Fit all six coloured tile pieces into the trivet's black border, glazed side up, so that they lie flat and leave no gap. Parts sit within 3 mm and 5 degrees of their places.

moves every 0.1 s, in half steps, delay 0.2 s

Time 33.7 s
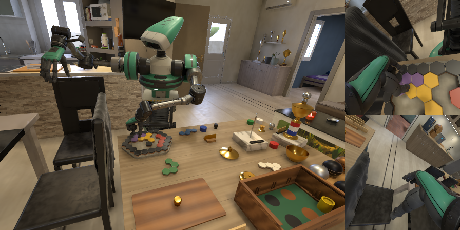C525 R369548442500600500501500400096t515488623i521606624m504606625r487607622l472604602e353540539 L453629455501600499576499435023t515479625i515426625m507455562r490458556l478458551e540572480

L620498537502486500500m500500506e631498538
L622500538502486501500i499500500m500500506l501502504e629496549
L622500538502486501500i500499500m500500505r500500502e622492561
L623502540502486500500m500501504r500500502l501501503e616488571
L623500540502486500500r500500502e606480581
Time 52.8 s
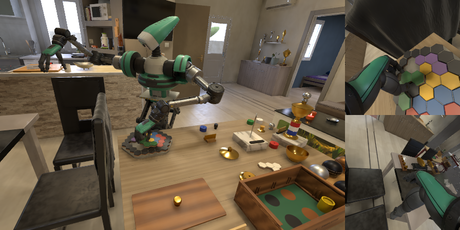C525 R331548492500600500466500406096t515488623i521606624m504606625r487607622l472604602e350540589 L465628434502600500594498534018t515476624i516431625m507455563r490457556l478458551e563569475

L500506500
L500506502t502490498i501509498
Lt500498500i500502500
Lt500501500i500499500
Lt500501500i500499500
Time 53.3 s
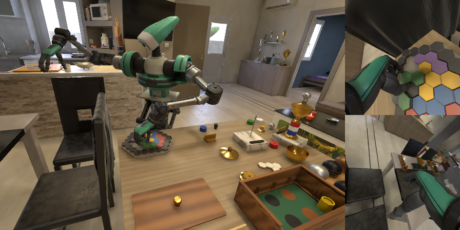C525 R331548492500600500466500406096t515488623i521606624m504606625r487607622l472604602e350540589 L465630433505600500594495533018t516476625i516431625m507455563r490457556l478458551e561570474

Lt500505500i500495500m500501502r500501502l500501501
Lm500501506r500501504l501502503
Lr500502507l501502506
Li499499500m500500506
Lm500500505r500500502l500500502
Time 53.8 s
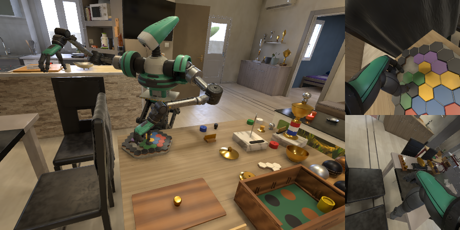C525 R331548492500600500466500406096t515488623i521606624m504606625r487607622l472604602e350540589 L465630433505600500594495533023t516480625i516427625m507456566r490458558l478459552e561570474

Lm500500504r500500502l500500502
Lm500500503r500500502
Lr500501503l501501502
Lr500500502l501500501
L500498500t499501500i500499500l501500501
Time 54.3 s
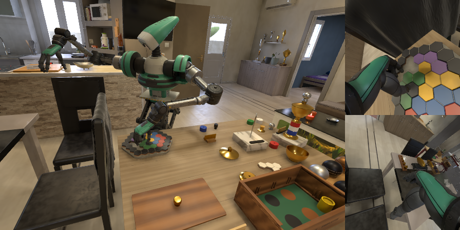C525 R331548492500600500466500406096t515488623i521606624m504606625r487607622l472604602e350540589 L465630433505600500594495533024t515481625i515426625m507456573r490459564l478461558e561570474

L516482496500496500500t499506500i500493500r500500501l500500501
L537462493500490500500t499512500i500488500
L575458486500478502500t500516500i500484500
L611468482500466502500t500515500i500486500
L634480476500460500500
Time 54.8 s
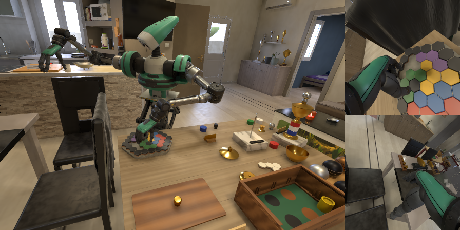C525 R331548492500600500466500406096t515488623i521606624m504606625r487607622l472604602e350540589 L469625432505600500593496538038t514489625i515416625m507456574r490460566l478461560e564568475

L640482474500458500500
L640486474500458500500
L640490474500456500500
L640494474500456500500
L640498474500458502500
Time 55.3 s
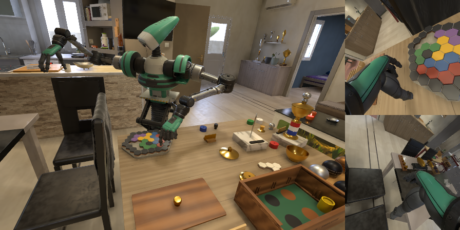C525 R331548492500600500466500406096t515488623i521606624m504606625r487607622l472604602e350540589 L503620426503600502574497568056t514502625i515405625m507456574r490460566l478461560e583557491

L640500474500458502500
L642500474500458500500
L640500474500458498500e517468543
L640498474498458499500e514480540
L640498474498456500500e510486533
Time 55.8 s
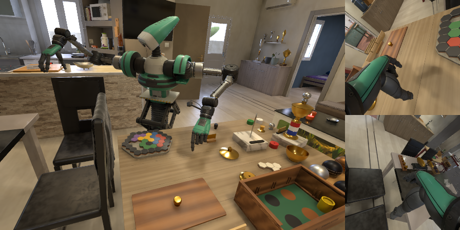C525 R331548492500600500466500406096t515488623i521606624m504606625r487607622l472604602e350540589 L538620420501600503543497590056t514502625i515405625m507456574r490460566l478461560e592544506

L642500474498456500500e505486521
L642502474500458500500
L640500474500458500500
L639498473498458499500
L640504474498458499500
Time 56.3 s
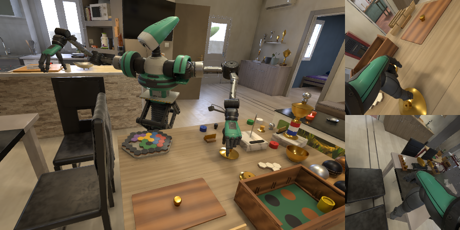C525 R331548492500600500466500406096t515488623i521606624m504606625r487607622l472604602e349540589 L574620413500600502507498600056t514502625i515405625m507456574r490460566l478461560e595540513

L638510475498458499500
L638516475500456500500
L634518474500458500500
L628518475500460498500
L604522481497468497500
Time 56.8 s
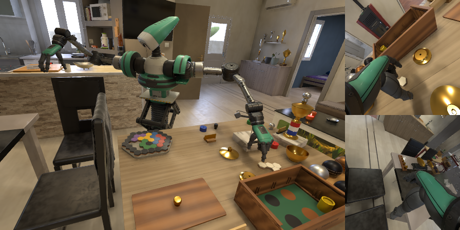C525 R331548492500600500466500406096t515488623i521606624m504606625r487607622l472604602e349540589 L609622407499600501470499595056t514502625i515405625m507456574r490460566l478461560e594543509

L573528487497476497500
L537524493500488498500
L514512497
hold
hold
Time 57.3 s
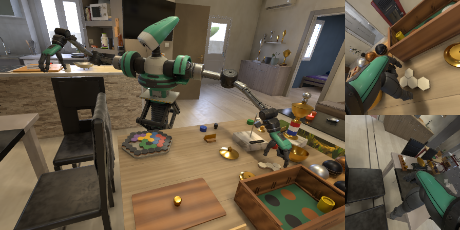C525 R331548492500600500466500406096t515488623i521606624m504606625r487607622l472604602e349540589 L629627404499600500450500587056t514502625i515405625m507456574r490460566l478461560e590551500

hold
hold
hold
L500502498
hold
hold
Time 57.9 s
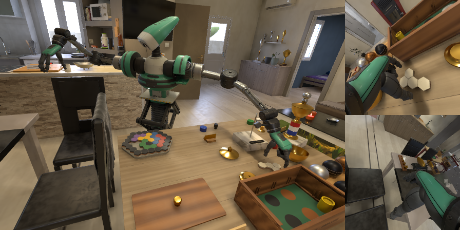C525 R331548492500600500466500406096t515488623i521606624m504606625r487607622l472604602e349540589 L629627403500600500451500587056t514502625i515405625m507456574r490460566l478461560e589551500

hold
L499512496
L496526493500502500500
L496536493500504500500
L497534495
L500526498
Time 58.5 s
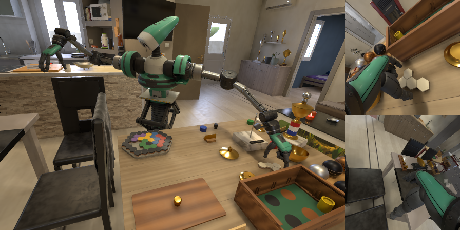C525 R331548492500600500466500406096t515488623i521606624m504606625r487607622l472604602e349540589 L629630402500600500451500587056t514502625i515405625m507456574r490460566l478461560e588553498

L500518500
L500510500
hold
hold
Lt500499500i500503500
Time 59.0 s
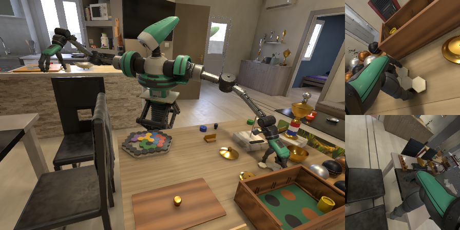C525 R331548492500600500466500406096t515488623i521606624m504606625r487607622l472604602e349540589 L629636402500600500452500588056t514502625i515405625m507456574r490460566l478461560e587557495

Lt500493500i500508500
Lt500490500i500512500
Lt500490500i500505500
Lt501500500
Lt501495500i501508500m500500498r500500498l501500498
Lt501488500i502515500m500500497r500500497
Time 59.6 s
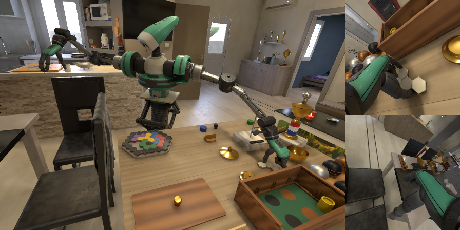C525 R331548492500600500466500406096t515488623i521606624m504606625r487607622l472604602e349540589 L629636402500600500452500588046t515495625i515412625m507456574r490460566l478461560e586557495

Lt500486500i501515500m500500497r500500497l501500497
Lt500483499i501517499m500500497r500500497
Lm500500497r500500497l501500497
Lm500500497r500500497
Lm500500497r500500497l500500498
